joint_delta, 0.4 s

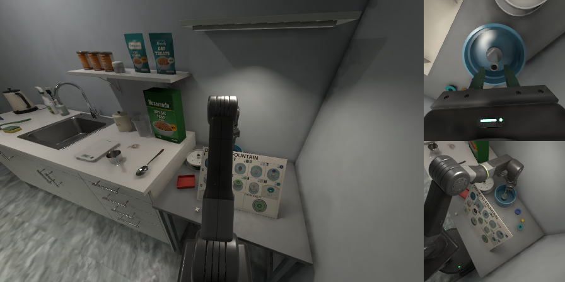R joints 2 54 52 0 74 55, 712 -86 162, 0 0 -100, 83 55 0, 41. Torso joints 460. Base. Camera -79 4 720, 82 4 -57, 5 -100 0

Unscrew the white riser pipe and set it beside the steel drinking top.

R501509504500487499500 B500500500
